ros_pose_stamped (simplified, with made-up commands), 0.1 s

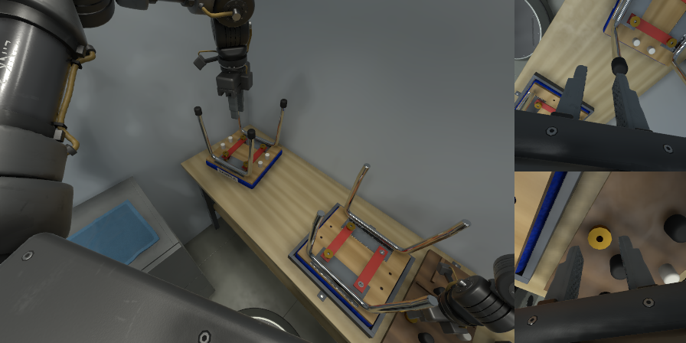R 331 -377 70, 0 0 -100, 30 -95 0, 40. L 601 250 410, 0 -1 -100, 100 -2 0, 29. Base. Camera 123 25 753, 61 21 -76, 32 -95 0
right_pose: {position: {x: 0.3307, y: -0.3773, z: 0.0700}, orientation: {x: -0.988, y: -0.152, z: -0.001, w: 0.001}}
right_gripper: {position: 0.0397}
left_pose: {position: {x: 0.6009, y: 0.2496, z: 0.4099}, orientation: {x: 0.713, y: 0.701, z: -0.002, w: 0.003}}
left_gripper: {position: 0.0293}
base: {forward: 0.0000, left: 0.0000, turn_left: 0.000}

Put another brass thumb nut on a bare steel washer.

right_pose: {position: {x: 0.3303, y: -0.3775, z: 0.0673}, orientation: {x: -0.988, y: -0.151, z: -0.001, w: 0.001}}
left_pose: {position: {x: 0.6010, y: 0.2496, z: 0.4099}, orientation: {x: 0.713, y: 0.701, z: -0.002, w: 0.003}}
